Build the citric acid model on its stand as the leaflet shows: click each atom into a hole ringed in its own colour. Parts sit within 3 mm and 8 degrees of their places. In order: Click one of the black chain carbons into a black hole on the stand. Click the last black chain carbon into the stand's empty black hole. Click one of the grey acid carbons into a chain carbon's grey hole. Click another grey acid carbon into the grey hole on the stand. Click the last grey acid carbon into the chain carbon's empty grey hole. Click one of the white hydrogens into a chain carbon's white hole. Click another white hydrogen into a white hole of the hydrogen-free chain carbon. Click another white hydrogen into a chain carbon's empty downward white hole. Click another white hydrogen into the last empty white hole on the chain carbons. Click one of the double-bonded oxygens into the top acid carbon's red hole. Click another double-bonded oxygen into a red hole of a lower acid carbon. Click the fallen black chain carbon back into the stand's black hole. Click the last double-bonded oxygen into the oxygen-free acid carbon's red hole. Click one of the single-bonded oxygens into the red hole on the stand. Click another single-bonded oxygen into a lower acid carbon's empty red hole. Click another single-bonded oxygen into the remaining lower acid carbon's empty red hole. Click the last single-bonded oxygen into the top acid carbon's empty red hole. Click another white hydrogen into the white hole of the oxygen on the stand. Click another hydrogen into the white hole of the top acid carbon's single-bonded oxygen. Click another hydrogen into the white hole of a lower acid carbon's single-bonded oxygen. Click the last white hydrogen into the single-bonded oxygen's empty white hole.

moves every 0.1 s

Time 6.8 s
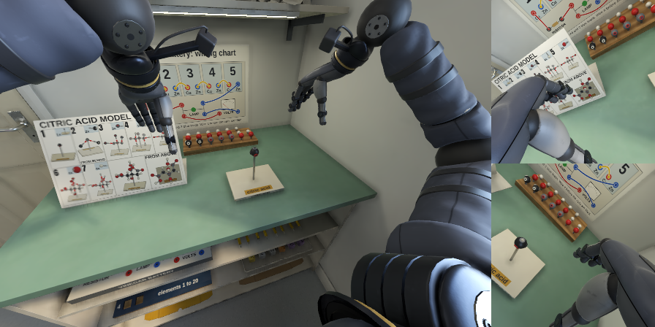C537 R545542364500600500451500587096t515488623i521606624m504606625r487607622l472604602e610545312 L458542331500600500549500413096t515512623i521394624m504394625r487393622l472396602e408514260 E471537

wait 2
Li501500500r500511501l500502501
Li502500500m501500500r500542494l502524507
Li502500500m502500500r502563467l506554496
Lr503551448l507561468
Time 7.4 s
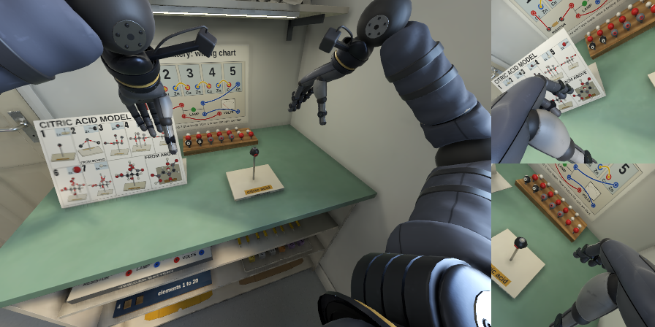C537 R545542364500600500451500587096t515488623i521606624m504606625r487607622l472604602e610545312 L458543331500600500549500413096t515512623i523395624m505394625r488438613l474423609e408514260 E471537

Lr502523457l505538455
Ll501510465
Ll500499484
Lr500500498
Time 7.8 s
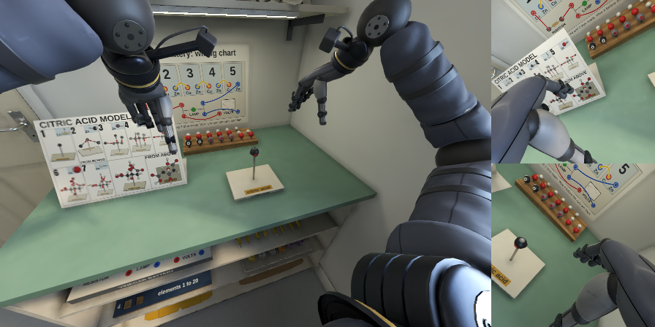C537 R545542364500600500451500587096t515488623i521606624m504606625r487607622l472604602e610545312 L458542331500600500549500413096t515512623i523394624m506394625r490460571l478461563e408514260 E471537

Lr500499496l501500497
Ri501500500r500489501l500498501 Lr500500498
Ri502500500m501500500r500458494l502476507 Lr500500498
Ri502500500m502500500r502437467l506446496 Lr500500498
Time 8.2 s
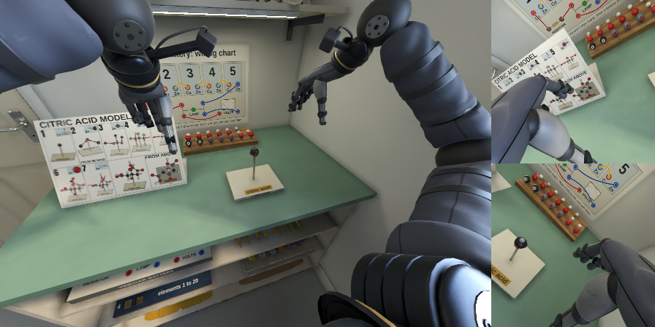C537 R545542364500600500451500587096t515488623i522605624m504606625r487590622l472598605e610545312 L458542331500600500549500413096t515512623i523394624m506394625r490460568l479461560e408514260 E471537

Rm502500500r503450447l507439468
Rr502477457l505462455
Rl501489465
Rl500500486
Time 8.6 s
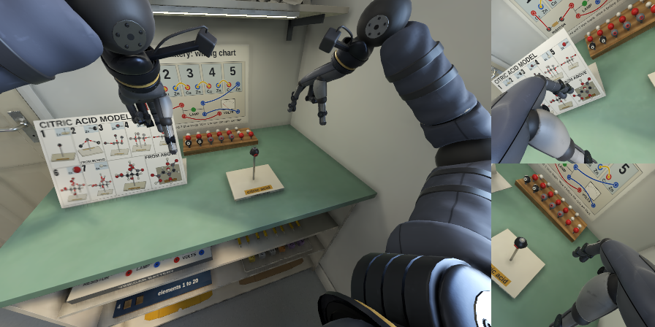C537 R545542364500600500451500587096t515488623i523606624m506606625r490540571l479538566e610545312 L458542331500600500549500413096t515512623i523394624m506394625r490460566l479461560e408514260 E471537

Rr500500498l500501494 Lt500499500i501502501m500501500
R493499500502499500500r500500498 L491496501500499498500t500491501i501512501m500509500
R482497500505498499500r500500498 L476489502501498495500t500488501i500514501m500512500
R467495500508497497500r500500498 L459486503501497491500t500486501i500512500m500512500
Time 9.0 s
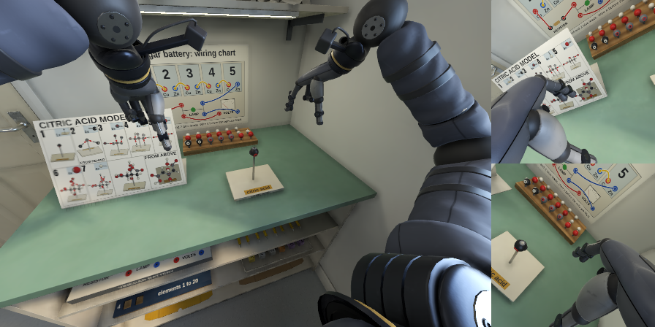C537 R541541364500600503450497586096t515488623i523606624m506606625r490539569l478539560e608544313 L453540331503600500550499414086t515505624i524406626m506402625r490460566l479461560e404514259 E471537

R454493499510496496500 L446486503502497488500t500489500i500510499m500512500
R445491497513495496500r500500498 L438494503503495489500t500491500i500511500m500512500
R440490496515495495500r500501499 L436507503504493491500t500489500i500512500m500512500e465519473
R438490494516495495500r500501499e462477522 L441523503505492496500t500488500i500505500m500511500
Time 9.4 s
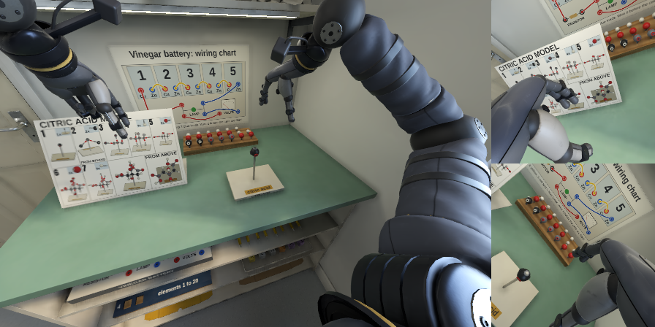C537 R523538364505598519444487582096t515488623i523606624m506606625r490539567l478539560e598537322 L433537333517598504555494417062t515493624i524417625m506415625r490460566l479461560e390521249 E471537

R437491493516494495500e460476519 L447536502505491501500t500496500i500505500m500505500
R438492492517494495500 L455545503503491505500t500497500m500504500
R438492491517495496500 L462550506502490508500t500501500i500501500m500501500
R439493491517495496500 L473551512501489511500t501484498i499507499m500509498r500500498l500500499
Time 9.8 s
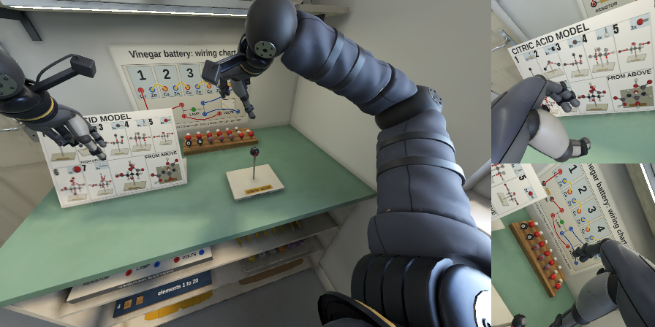C537 R492533362511588546436471571096t515488623i523606624m506606625r490540566l478539560e578527330 L408556335512598513567502426046t515485624i524424625m506423625r490460566l479461560e381532242 E471537

R439494490517494496500e449481509 L485549519499489514500t500497500i500501500m501501500r500499500l500501500
R443496490517495497500e451482504 L494543521498490515500t501485497i499508499m500507498r500500499l500500499
R448496490516495497500 L498536519499491514500t499506501i501497501m500496501r500500501l500500501
R455497490514496497500 L499527514499493511500
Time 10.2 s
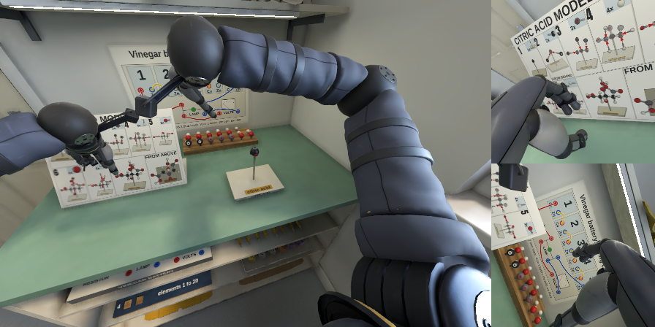C537 R467531358511573567429459557096t515488623i523606624m506606625r490540566l478539560e556520332 L403575343490599511576515436030t516474623i523429625m506429624r490460565l479461559e385537251 E471537

R462497491511497498500 L499519509499495507500
R471498493509497499500 L499511505500497504500t500503500e506499507
R479499495507497499500 Le503498503
R488499496504498500500
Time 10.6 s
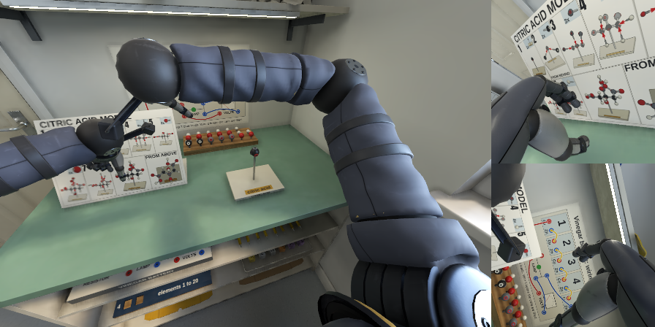C537 R453530355510563577425454548096t515488623i523606624m506606625r490540566l478539560e544518332 L402581346482598510578520440043t515482624i524424626m506424625r490460566l478461560e389538256 E471537

hold
R499499500501500500500
hold
R501500500500500500500
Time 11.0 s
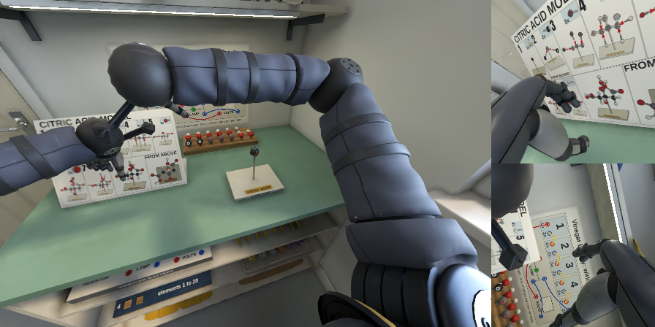C537 R452529355510562578425453546096t515488623i523606624m506606625r490540566l478539560e542517332 L402581345482598510578520440043t515482624i524424626m506424625r490460566l478461560e388538256 E471537

R501498500e501495499 L500497500
R500492500e501490499 L501492500e500492500
R500484499e500484500 L501485500e500485500
R500478499e500479500 L500478500e500479500
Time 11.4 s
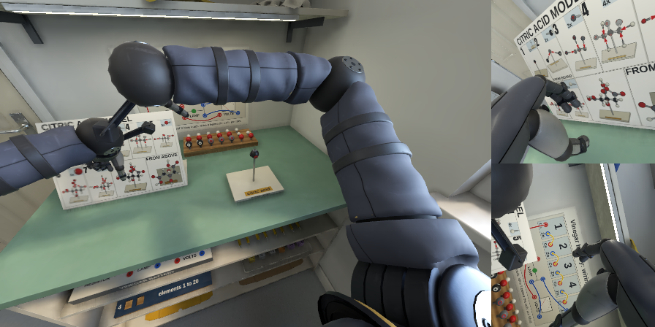C537 R452529355510562578425453546096t515488623i523606624m506606625r490540566l478539560e543517331 L402581346482598510578520440043t515482624i524424626m506424625r490460566l478461560e388538256 E471537

R500474499e500476499 L500473500e500476500
R500475500e500477499 L500474499e500477500
R500477500e500479500 L500476499e500478500
R500479500e500480500 L500479500e500479500
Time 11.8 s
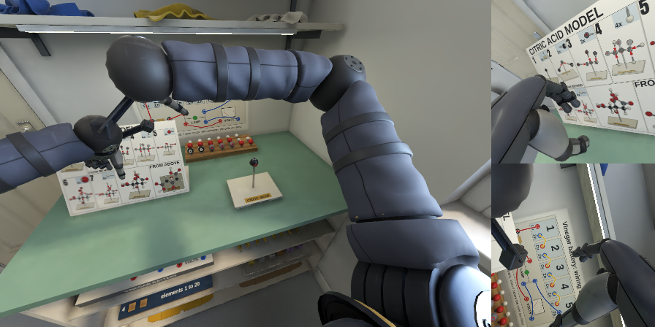C537 R452528355509562578425453546096t515488623i523606624m506606625r490540566l478539560e542516331 L402579346482598510578520440043t515482624i524424626m506424625r490460566l478461560e388538256 E471537

R500481500e500480500 L500481500e500480500
R500481500e500480500 L500481500e500481500
R500480499e500480500 L500480500e500480500
R501480499e500480500 L500480500e500480500
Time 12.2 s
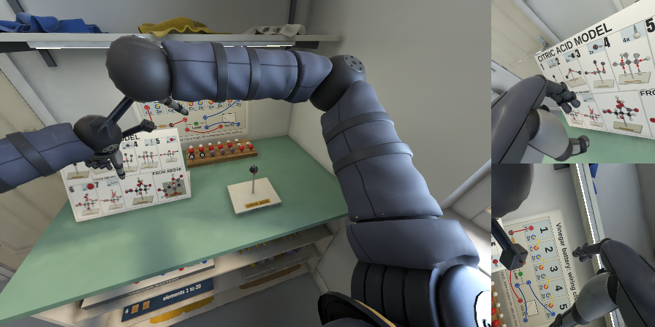C537 R452528355510562578425453546096t515488623i523606624m506606625r490540566l478539560e543516331 L402579346482598510578520440043t515482624i524424626m506424625r490460566l478461560e389537256 E471537

R501483500e500481501 L500483500e500481500
R500489500e500485501 L500489500e499485500
hold
L500500500
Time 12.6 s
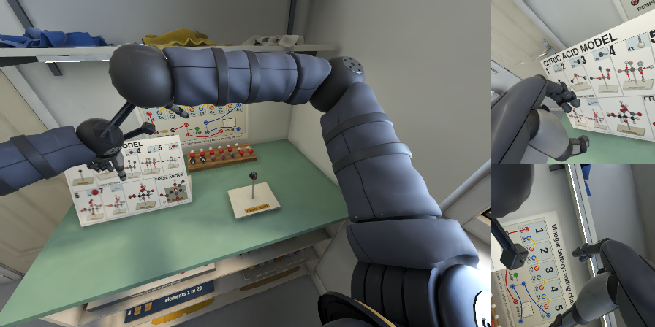C537 R452530355509562578425453546096t515488623i523606624m506606625r490540566l478539560e542517332 L402581346482598510578520440043t515482624i524424626m506424625r490460566l478461560e388538256 E471537

hold
hold
hold
B500500499
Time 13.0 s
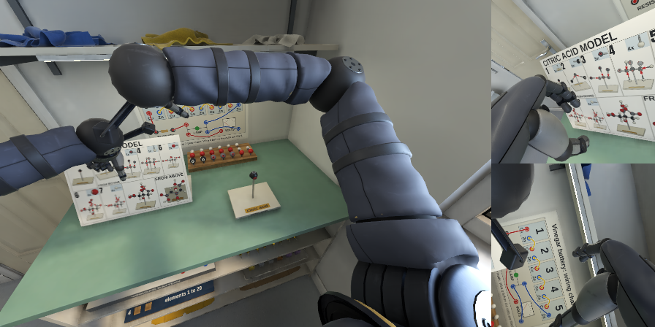C537 R452529355510562578425453546096t515488623i523606624m506606625r490540566l478539560e543517331 L402581346482598510578520440043t515482624i524424626m506424625r490460566l478461560e388538256 E471537

B500500493
B500500482
B500500470
R503499502 L503499501 B500500460
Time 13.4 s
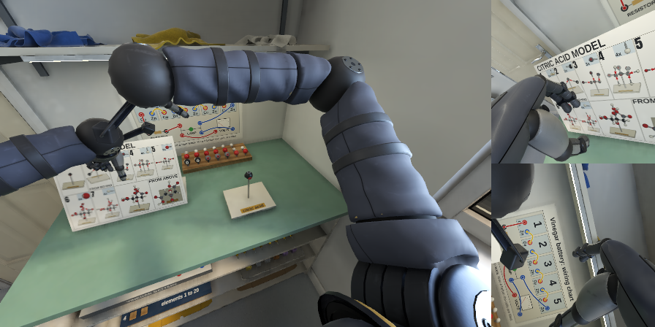C537 R452529355510562578425453546096t515488623i523606624m506606625r490540566l478539560e545517331 L402581346483598510578520440043t515482624i524424626m506424625r490460566l478461560e390538258 E471537

B500500450
L502499501 B500500442
R502500500 B500500435
L501500500 B500500430
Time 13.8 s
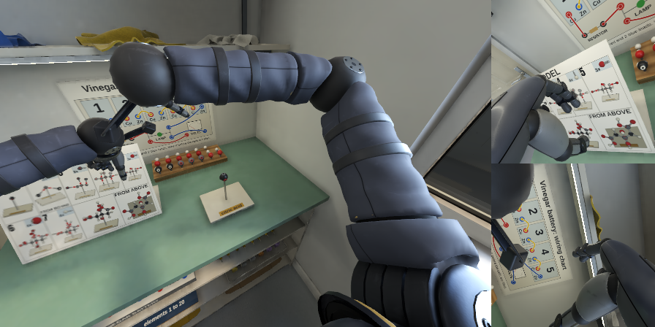C537 R452529355510562578425453546096t515488623i523606624m506606625r490540566l478539560e543517331 L403581346483598510578520440043t515482624i524424626m506424625r490460566l478461560e389538256 E471537

B500500425
B500500422
L501499500 B500500421
L501499500500501500500 B500500421
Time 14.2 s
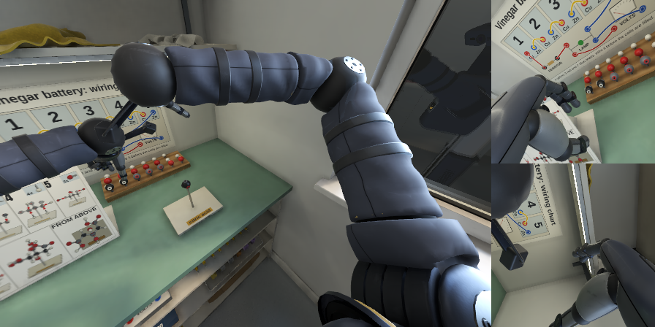C537 R453529355509562578425453546096t515488623i523606624m506606625r490540566l478539560e543517331 L403581346482598510578520440043t515482624i524424626m506424625r490460566l478461560e389538256 E471537

B500500423
B500500427
B500500433
L499500499 B500500440
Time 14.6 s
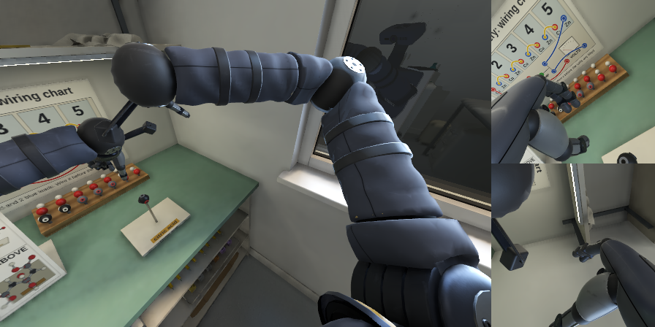C537 R452529355509562578425453546096t515488623i523606624m506606625r490540566l478539560e543517331 L403581346483598510577520439043t515482624i524424626m506424625r490460566l478461560e389538256 E471537

B500500448
B500500457
L499500499 B500500467
R498499499 B500500477
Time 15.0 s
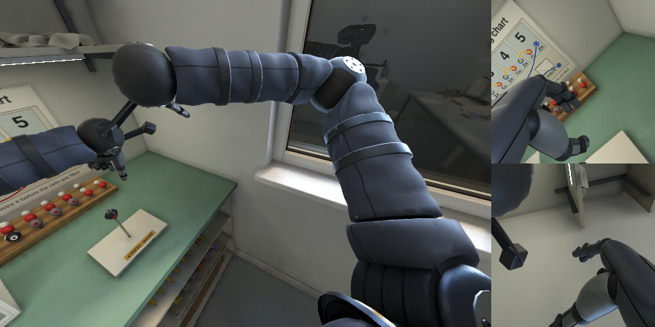C537 R452529355509562578425453546096t515488623i523606624m506606625r490540566l478539560e543517331 L403581346482598510577520439043t515482624i524424626m506424625r490460566l478461560e388538256 E471537

L498500498500499500500 B500500488
R498500498 B505500497
B517500501
B532500501
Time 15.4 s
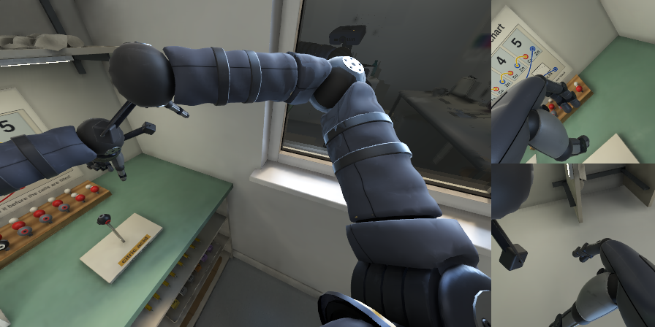C537 R452529355509561578425452546096t515488623i523606624m506606625r490540566l478539560e542517333 L402580346482598510578520440043t515482624i524424626m506424625r490460566l478461560e388538257 E471537

L497503505 B544500501
B548500501
B546500500
B536500500
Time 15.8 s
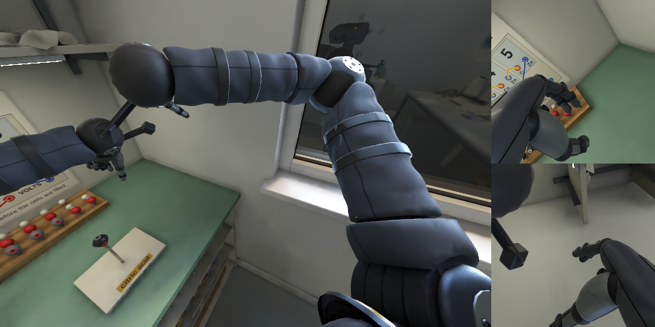C537 R452530355510562578425453547096t515488623i523606624m506606625r490540566l478539560e543517330 L402582345483598509578519440043t515482624i524424626m506424625r490460566l478461560e389538254 E471537

B521500500
B507500504
B500500515
B499500532
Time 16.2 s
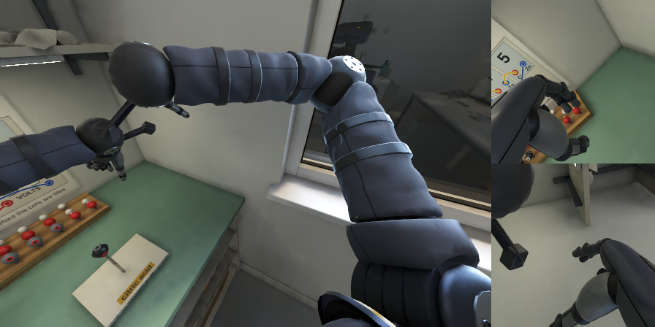C537 R452529354509562578425453547096t515488623i523606624m506606625r490540566l478539560e543517330 L402581345482598509578520440043t515482624i524424626m506424625r490460566l478461560e388538255 E471537

R498498497 L499499497 B499500548
R493503503 L494504501 B500500560
B500500566
B500500565
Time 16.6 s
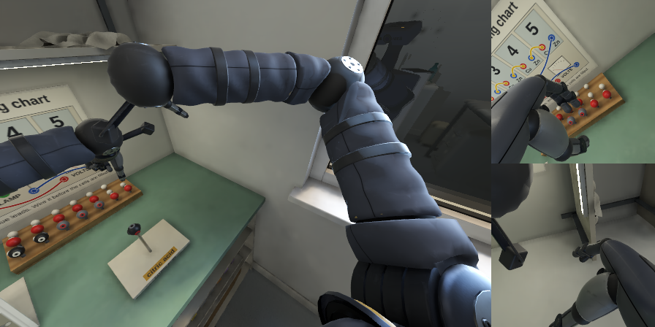C537 R452530355510562578425453547096t515488623i523606624m506606625r490540566l478539560e543517330 L402581345482598509578520440043t515482624i524424626m506424625r490460566l478461560e389538254 E471537

L502497497 B500500559
B500500548
L502499501 B500500533
R501501503 L502501503 B500500515
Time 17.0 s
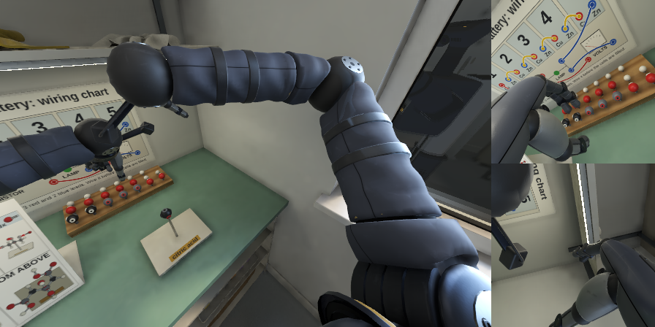C537 R452529355510562578425453546096t515488623i523606624m506606625r490540566l478539560e542517332 L402581345483598510578520440043t515482624i524424626m506424625r490460566l478461560e388538256 E471537

R503501503 L503501503
hold
hold
hold
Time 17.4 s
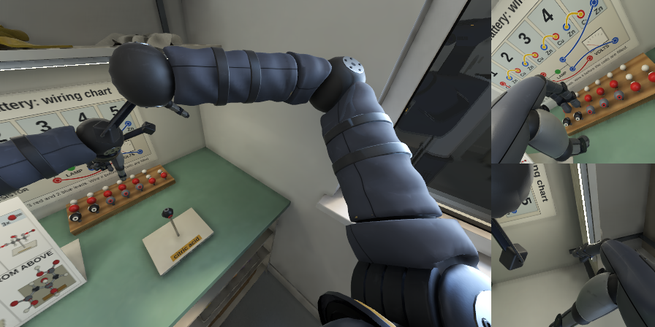C537 R452529355510562578425453546096t515488623i523606624m506606625r490540566l478539560e542517331 L402581345482598510578520440043t515482624i524424626m506424625r490460566l478461560e388538256 E471537

hold
hold
hold
hold
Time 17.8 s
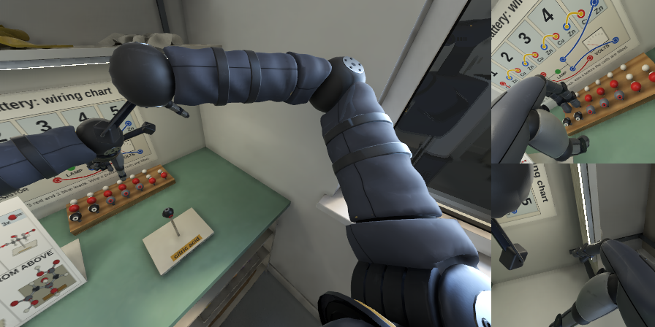C537 R452529355510562578425453546096t515488623i523606624m506606625r490540566l478539560e543517331 L402581346482598510578520440043t515482624i524424626m506424625r490460566l478461560e389538256 E471537

hold
hold
E514499
E541498
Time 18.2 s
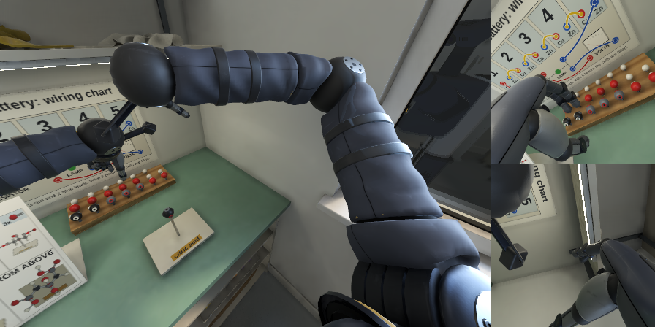C537 R454529355510562578425453547096t515488623i523606624m506606625r490540566l478539560e544517331 L404581347483598510577520439043t515482624i524424626m506424625r490460566l478461560e389538257 E471537

E575497
E604495
E620495
E619494
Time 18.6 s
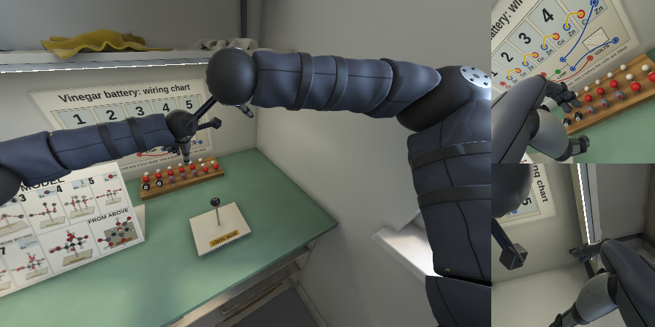C536 R505530364539562568448453572096t515488623i523606624m506606625r490540566l478539560e580517308 L455581374487598516549520415043t515482624i524424626m506424625r490460566l478461560e408539297 E493536

E601495
E568497
hold
hold
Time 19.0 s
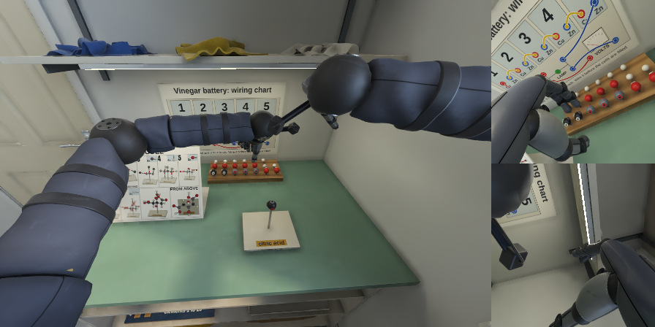C535 R552530354560562551476453585096t515488623i523606624m506606625r490540566l478539560e603518275 L509582381494598519516520403043t515482624i524424626m506424625r490460566l478461560e438539324 E513535

hold
hold
hold
hold
L494506507502496500500
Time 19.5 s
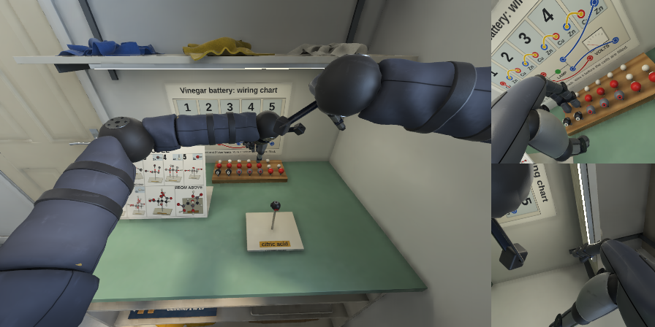C535 R554530353561562550478453585096t515488623i523606624m506606625r490540566l478539560e604518274 L512582381494598520515520403043t515482624i524424626m506424625r490460566l478461560e440539325 E514535

L486513514504492500500
L477521523505487499500
L470527529507483498500
L464533533509480499500e501519503
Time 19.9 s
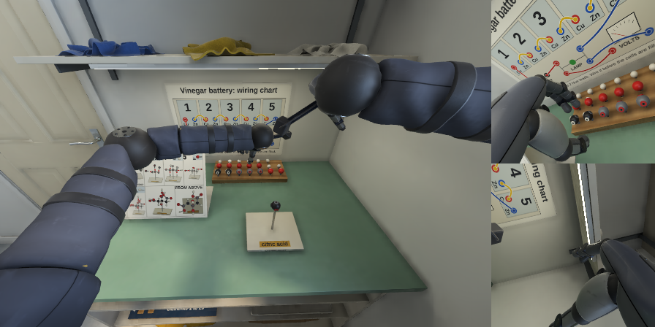C535 R554530353561562550478453585096t515488623i523606624m506606625r490540566l478539560e604518274 L501592392491596526536528411043t515482624i524424626m506424625r490460566l478461560e439545326 E514535

L460535534511478499500e503521503
L459536533512478498500e502524502
L458536531512479498500e504527502
L459534528512480498500e507525501
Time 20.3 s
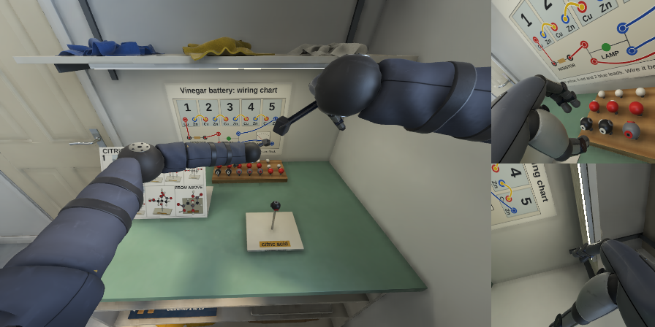C535 R554530353561562550478453585096t515488623i523606624m506606625r490540566l478539560e604518274 L482607407483591538563540433043t515482624i524424626m506424625r490460566l478461560e440554327 E514535

L462532523511482498500
L468527517510485499500
L474523512509488499500
L482518507507491499500
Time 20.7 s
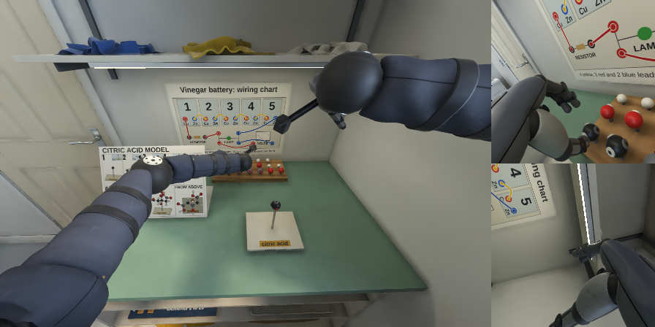C535 R554529353561562550478453585096t515488623i523606624m506606625r490540566l478539560e604517273 L470617413476586545575546452043t515482624i524424626m506424625r490460566l478461560e443564327 E514535

L488513504504494499500
L495507502502497499500
hold
hold
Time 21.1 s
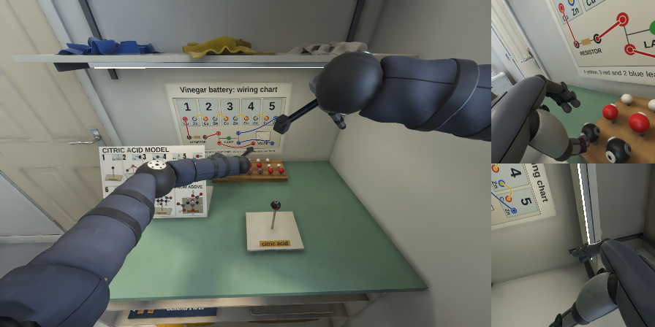C535 R554529353561562550478453585096t515488623i523606624m506606625r490540566l478539560e604517273 L467621415475584547578547458043t515482624i524424626m506424625r490460566l478461560e444567327 E514535

L500499499
hold
L500501500
L499509503
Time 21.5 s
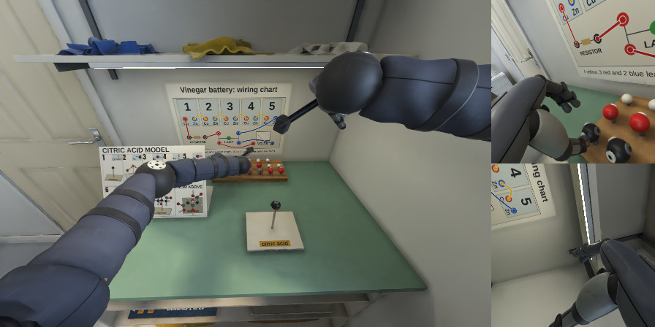C535 R554529353561562550478453585096t515488623i523606624m506606625r490540566l478539560e604518274 L467621415475584547578547458043t515482624i524424626m506424625r490460566l478461560e444567327 E514535

L498516505500501501500
L498518506
L498516505
L498514504
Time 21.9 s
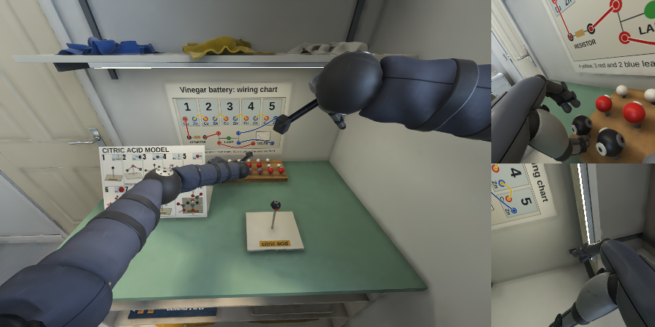C535 R554529353561562550478453585096t515488623i523606624m506606625r490540566l478539560e603517273 L466628417474584547577548458043t515482624i524424626m506424625r490460566l478461560e447572326 E514535

L498512503
L498507502e506502499
L500502501
hold
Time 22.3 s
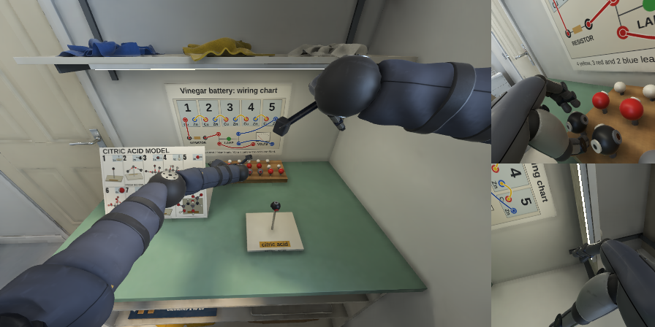C535 R554530353561562550478453585096t515488623i523606624m506606625r490540566l478539560e604518274 L465632418474584548577548458043t515482624i524424626m506424625r490460566l478461560e450574326 E514535

Lt500495500i500506499m500504500
Li500507499m500505500
Lt500495500m500505500
Lt500496500i500504500m500505500
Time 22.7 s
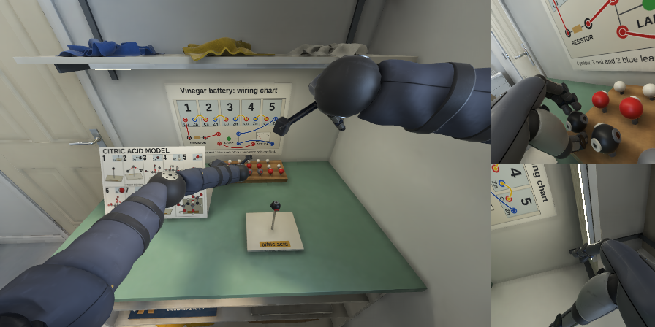C535 R554530353561562550478453585096t515488623i523606624m506606625r490540566l478539560e604518274 L465632418474584548577548458032t515477624i524431625m506429625r490460566l478461560e450574326 E514535

Lt500496500i500504500m500505500
Lt500496500i500504500m500505500
Lt500501500i499504500m500501500
Lt500497499i499501500m500502499l501500499
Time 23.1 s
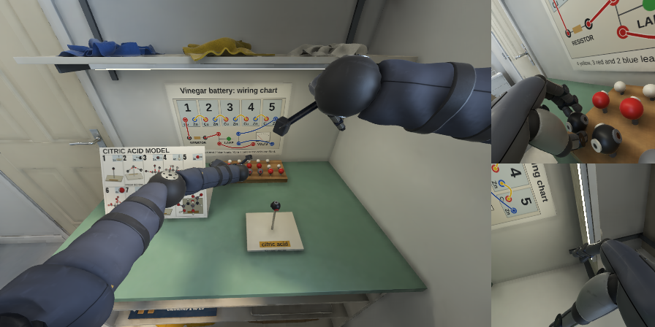C535 R554530353561562550478453585096t515488623i523606624m506606625r490540566l478539560e604518274 L465632418474584548577548458028t515476625i524434625m506432626r490460566l478461560e450574326 E514535

Lt501492498i499502499m500504498r500500497l501500497
Li500501499
Lt500493499m500503499r500500497l501500497
Lt500494499i500502500r500500497l500500497
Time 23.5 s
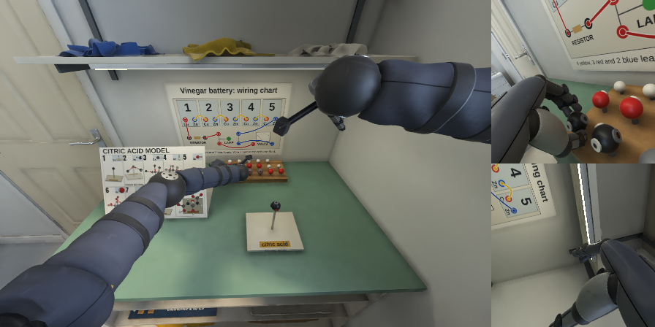C535 R554530353561562550478453585096t515488623i523606624m506606625r490540566l478539560e604518274 L465632418474584548577548458026t515474624i524433625m506433625r490460563l479461557e450574326 E514535

Li499503500
Lr500500497l500499498
hold
L500499500
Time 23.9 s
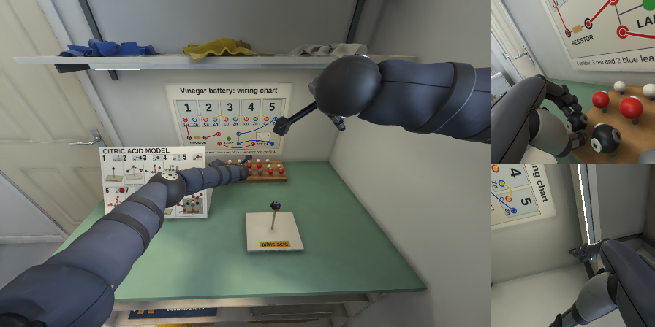C535 R554530353561562550478453585096t515488623i523606624m506606625r490540566l478539560e604518274 L465632418474584548577548458026t515474624i524433626m506433625r490460560l479460554e450574326 E514535

L500492500r500499499l500499499
L500484500
L500481499t500494499r500499499l500499499
L499483499t500493499i499504499m500504499r500499499
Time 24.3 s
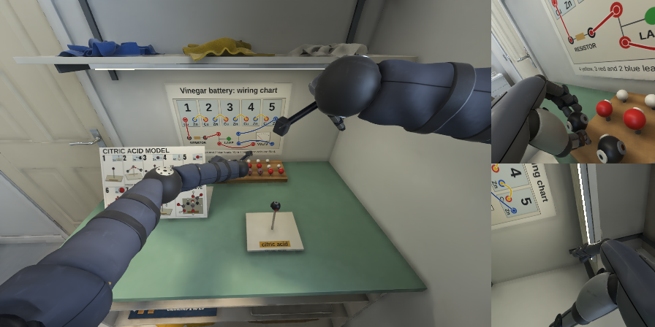C535 R554530353561562550478453585096t515488623i523606624m506606625r490540566l478539560e604518274 L465626418474584548577548458026t515474624i524433626m506433625r490459559l478459553e448571326 E514535

L499489500l500500499
Lr500499499
hold
Lr499499499
R500500500499500501500t500504501i500493501m500496500 L501499499t500492498l500499499
